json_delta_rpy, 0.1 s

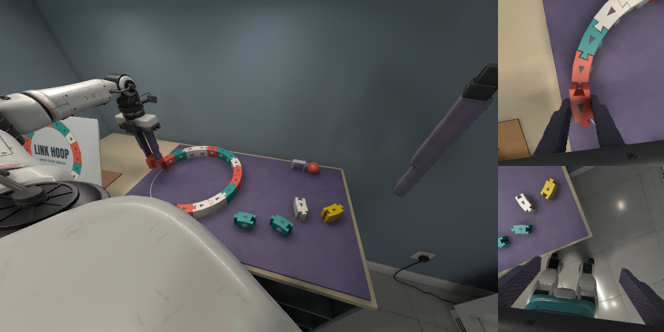R 371 -42 336, 0 0 -100, 0 -100 0, 128. L 227 707 95, 0 0 -100, 51 -86 0, 32. Base. Head 46 40. Camera 129 61 489, 53 55 -64, 72 -70 0

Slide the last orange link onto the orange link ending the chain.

{"left": {"position": {"x": -0.1, "y": -0.1, "z": -0.9}, "grip": 0.16}}
